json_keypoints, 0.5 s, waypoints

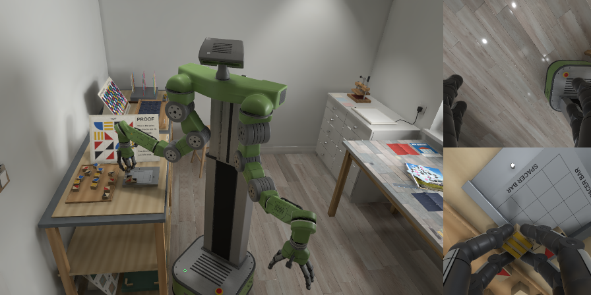R 169 -520 79, 1 0 -100, 0 100 0, 6, tips 19 -11 146, 18 11 146, -18 10 146, -18 -10 146. L 346 532 141, 0 0 -100, 0 -100 0, 126, tips 18 74 147, 18 -74 147, -18 -74 147, -18 74 147. Base. Camera 1140 673 1094, -74 -44 -50, -53 84 5
{"right": {"points": [167.4, -519.6, 199.1, 168.9, -533.1, 79.2, 168.8, -506.9, 79.1], "thumb": [18.8, -10.9, 145.7], "index": [18.4, 11.4, 145.8], "middle": [-18.4, 10.1, 145.7], "ring": [-18.4, -9.6, 145.9]}, "left": {"points": [346.5, 532.2, 260.6, 346.3, 459.1, 140.7, 346.3, 605.2, 140.6], "thumb": [18.4, 74.0, 146.6], "index": [18.4, -74.1, 146.5], "middle": [-18.4, -74.1, 146.5], "ring": [-18.4, 74.1, 146.5]}, "base": [0.0, 0.0, 0.000]}

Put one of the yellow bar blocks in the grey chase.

{"right": {"points": [133.8, -509.1, 197.9, 132.2, -519.1, 77.9, 134.3, -499.2, 77.9], "thumb": [18.5, -3.0, 142.4], "index": [19.4, -1.6, 139.8], "middle": [-17.4, -1.9, 140.7], "ring": [-18.4, 3.7, 140.2]}, "left": {"points": [346.7, 531.8, 260.7, 346.6, 458.6, 140.8, 346.6, 604.7, 140.6]}, "base": [0.0, 0.3, 0.001]}
